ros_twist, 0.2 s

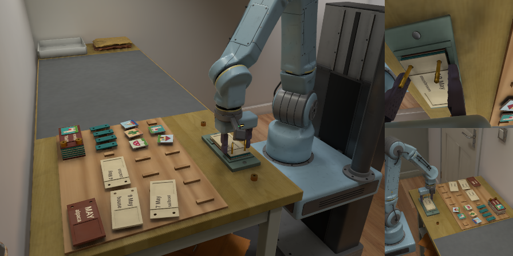R 355 105 817, 1 0 -100, 100 2 1, 57. Camera 714 749 1247, -34 -83 -45, -92 38 -1

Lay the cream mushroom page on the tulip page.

twist: {linear: {x: 0.000, y: 0.000, z: -0.004}, angular: {x: 0.00, y: 0.00, z: 0.00}}
gripper: {position: 0.053}
